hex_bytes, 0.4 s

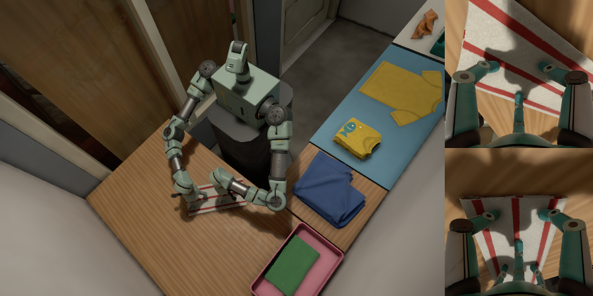R -374 1407 427, 0 100 0, 36 0 93, 74, tips 0 -44 147, 39 23 147, -39 22 146. L -207 1407 454, 0 100 0, -37 0 -93, 74, tips 0 45 147, 39 -22 147, -39 -22 147. Base. Camera 2204, -14 88 45, 99 16 0

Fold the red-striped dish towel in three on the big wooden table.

74B7AE80380A8046117A68007F77E88008008007FF80E7FF7F47367F180A8166047288008008007F77F4807800800800800800800
